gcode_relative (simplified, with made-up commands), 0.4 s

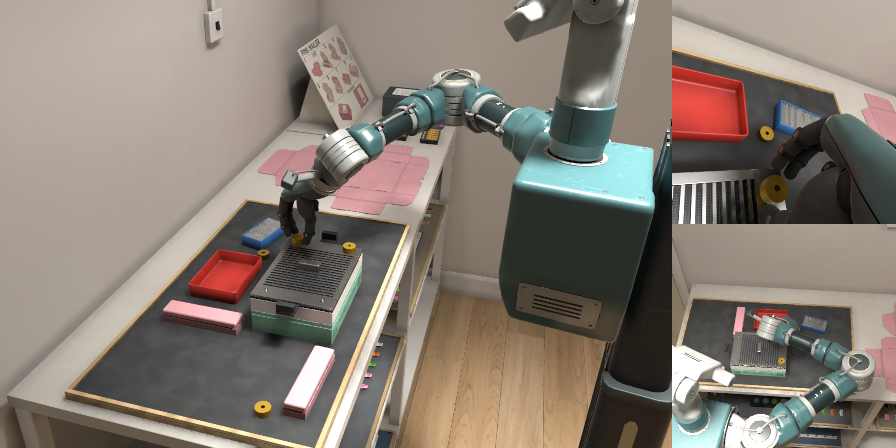R 533 -136 116, 0 1 -100, 90 -43 0, 32, tips 15 23 124, 23 70 125, 6 70 125, -10 40 66, -22 39 59. Base. Camera 20 855 743, 35 -81 -48, -91 -41 2

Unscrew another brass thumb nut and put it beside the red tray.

G91 G1 X0.0 Y0.2 Z-2.0 A0.3 B-0.3 C-22.5 S19.4
M100 (thumb) 0.2 5.0 0.1
M100 (index) 0.0 -7.4 0.1
M100 (middle) 0.0 -7.0 0.1
